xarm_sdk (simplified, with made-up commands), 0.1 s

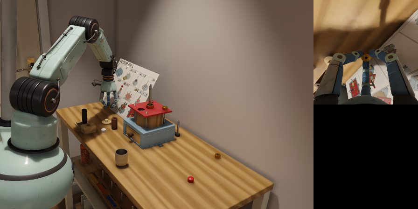R 434 413 52, 1 1 -100, 99 13 1, 19, tips 0 -16 146, 15 8 146, -16 10 146. Base. Camera -203 -941 641, 54 76 -36, 82 -57 5
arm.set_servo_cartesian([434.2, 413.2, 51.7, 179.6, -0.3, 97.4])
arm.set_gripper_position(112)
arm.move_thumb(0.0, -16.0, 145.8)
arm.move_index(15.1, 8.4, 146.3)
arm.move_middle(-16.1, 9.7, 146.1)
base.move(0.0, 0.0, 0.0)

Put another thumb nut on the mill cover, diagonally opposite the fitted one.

arm.set_servo_cartesian([433.5, 377.3, 79.1, 179.9, -0.1, 116.7])
arm.set_gripper_position(25)
arm.move_thumb(0.0, -4.1, 139.8)
arm.move_index(-0.8, -0.4, 137.0)
arm.move_middle(-0.9, 1.0, 137.4)
base.move(-0.1, 0.1, 0.0)
